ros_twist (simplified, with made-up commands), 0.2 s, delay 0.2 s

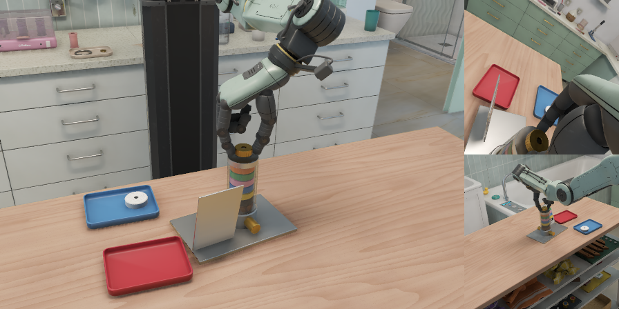R 750 -45 1027, 0 0 -100, -17 -99 0, 16, tips 19 30 148, 20 78 150, 8 52 89, -14 48 79. Camera 1489 -292 1438, -84 26 -48, 28 96 3

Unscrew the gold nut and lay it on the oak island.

twist: {linear: {x: 0.004, y: 0.034, z: -0.002}, angular: {x: 0.00, y: 0.00, z: 0.00}}
gripper: {position: 0.000}
thumb: {thumb_x: 0.000, thumb_y: 0.000, thumb_z: 0.000}
index: {index_x: 0.001, index_y: -0.008, index_z: -0.002}
middle: {middle_x: 0.000, middle_y: 0.001, middle_z: -0.017}
ring: {ring_x: 0.000, ring_y: 0.000, ring_z: -0.011}
